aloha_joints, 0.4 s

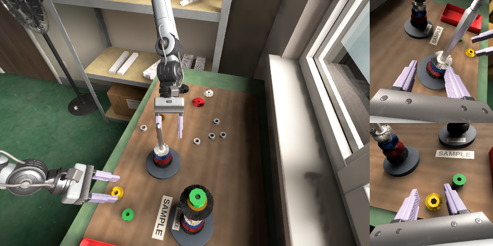R joints 3 38 -91 76 40 -7 -135, 250 -159 59, 66 38 -65, 50 -86 0, 53. L joints 15 37 -73 84 -10 -2 -156, 344 48 127, 30 -70 -64, -92 -40 0, 59. Torso joints 725. Base. Camera 516 -263 615, -23 60 -77, 92 38 2
[0.258, 0.643, -1.266, 1.461, -0.172, -0.032, -2.715, 0.62, 0.051, 0.656, -1.593, 1.327, 0.703, -0.125, -2.365, 0.56, 0.725, 0.000, 0.000, 0.000]

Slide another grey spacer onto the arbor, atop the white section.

[0.198, 0.615, -1.173, 1.326, -0.023, -0.011, -2.612, 0.41, 0.051, 0.657, -1.593, 1.327, 0.704, -0.126, -2.365, 0.56, 0.725, 0.000, 0.000, 0.000]
